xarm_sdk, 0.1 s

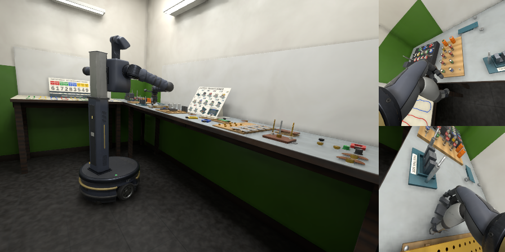R 531 9 834, 1 1 -100, 67 74 1, 66, tips 15 -8 124, 15 102 125, 7 44 75, -10 40 66, -21 39 60. L 456 396 1027, 0 -1 -100, -99 -14 0, 19, tips 15 -23 124, 15 -71 125, 7 -44 75, -10 -40 66, -22 -39 60. Base. Camera -948 -1437 1025, 83 52 -19, 54 -84 8
right.set_servo_cartesian([531.4, 9.0, 833.7, 179.3, 0.3, 138.0])
right.set_gripper_position(585)
right.move_thumb(15.0, -8.2, 124.2)
right.move_index(15.0, 101.7, 125.0)
right.move_middle(6.6, 44.0, 74.6)
right.move_ring(-9.8, 40.3, 65.8)
right.move_little(-21.0, 39.4, 59.9)
left.set_servo_cartesian([455.6, 395.7, 1027.4, -180.0, -0.3, -81.9])
left.set_gripper_position(170)
left.move_thumb(14.9, -23.1, 124.2)
left.move_index(15.2, -71.0, 125.3)
left.move_middle(6.5, -43.7, 74.6)
left.move_ring(-9.6, -39.7, 66.1)
left.move_little(-21.5, -39.5, 59.9)
base.move(0.0, 0.0, 0.0)

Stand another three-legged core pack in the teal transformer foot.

right.set_servo_cartesian([531.5, 9.0, 833.5, 179.3, 0.2, 138.0])
right.set_gripper_position(575)
right.move_thumb(15.0, -6.3, 124.5)
right.move_index(15.0, 99.7, 125.0)
right.move_ring(-9.9, 40.2, 65.9)
right.move_little(-20.7, 39.5, 60.0)
left.set_servo_cartesian([455.5, 395.7, 1027.5, -180.0, -0.3, -81.9])
left.move_thumb(14.8, -23.2, 124.2)
left.move_index(14.9, -71.4, 125.3)
left.move_middle(6.5, -43.6, 74.6)
left.move_ring(-9.7, -39.9, 66.3)
left.move_little(-21.4, -39.5, 60.0)
